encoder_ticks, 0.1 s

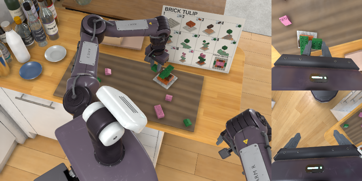R joints -23 146 46 119 -67 46 163, 409 -175 322, 0 0 -100, 0 100 0, 110. L joints 106 56 -118 81 -77 12 131, 525 391 115, -1 -1 -100, -29 96 0, 30. Torso joints 829. Base. Camera -20 -232 1176, 30 45 -84, 83 -56 0
1785,3707,2572,3398,1290,2566,3900,110,3251,2681,705,2965,1174,2179,3535,30,829,0,0,2048

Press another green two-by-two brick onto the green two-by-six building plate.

1785,3706,2573,3399,1290,2566,3901,110,3229,2596,721,2887,1174,2200,3536,20,829,0,0,2048
